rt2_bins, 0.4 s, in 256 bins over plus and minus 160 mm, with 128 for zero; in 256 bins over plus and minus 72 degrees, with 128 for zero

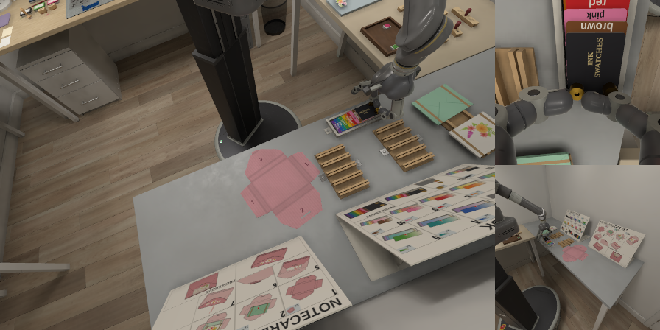R 566 26 840, 1 1 -100, -79 61 0, 7, tips 0 -17 158, 30 104 172, 0 14 160, -30 109 170. Base. Camera 562 -574 1516, -35 26 -90, 81 57 -16

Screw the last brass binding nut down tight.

0 128 128 128 127 128 173 232 128 125 129 128 128 128 128 133 130 128 126 130 128 128 128
